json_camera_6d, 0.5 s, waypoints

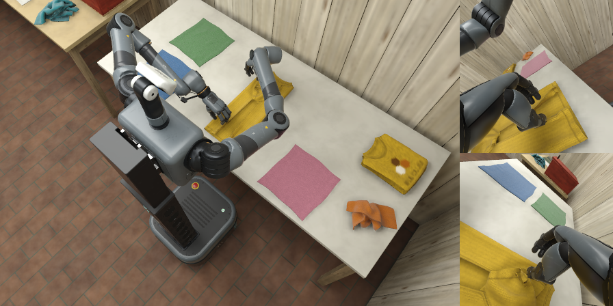R 119 -377 1654, 11 48 87, -68 -60 42, 32, tips 17 23 123, 26 71 125, 6 71 124, -15 71 121. L -50 -157 1573, 19 54 82, -78 -42 46, 32, tips 17 -22 124, 26 -71 124, 6 -71 124, -15 -71 121. Base. Camera 2230, -4 -44 -90
{"right": {"position": [0.119, -0.377, 1.654], "rotation": [-0.726, 0.635, -0.263, -0.679, -0.603, 0.419], "gripper": 0.032, "thumb": [0.017, 0.023, 0.123], "index": [0.026, 0.071, 0.125], "middle": [0.006, 0.071, 0.124], "ring": [-0.015, 0.071, 0.121]}, "left": {"position": [-0.050, -0.157, 1.573], "rotation": [-0.594, 0.728, -0.343, -0.782, -0.422, 0.459], "gripper": 0.032, "thumb": [0.017, -0.022, 0.124], "index": [0.026, -0.071, 0.124], "middle": [0.006, -0.071, 0.124], "ring": [-0.015, -0.071, 0.121]}, "base": [0.000, 0.000, 0.000]}

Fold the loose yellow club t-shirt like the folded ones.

{"right": {"position": [0.117, -0.416, 1.567], "rotation": [-0.725, 0.635, -0.266, -0.681, -0.604, 0.414], "gripper": 0.032, "thumb": [0.017, 0.023, 0.123], "index": [0.026, 0.072, 0.125], "middle": [0.006, 0.071, 0.124], "ring": [-0.015, 0.071, 0.121]}, "left": {"position": [-0.054, -0.203, 1.491], "rotation": [-0.590, 0.732, -0.343, -0.788, -0.428, 0.442], "gripper": 0.032, "thumb": [0.017, -0.022, 0.124], "index": [0.026, -0.071, 0.124], "middle": [0.006, -0.071, 0.124], "ring": [-0.015, -0.071, 0.121]}, "base": [0.000, 0.000, 0.000]}
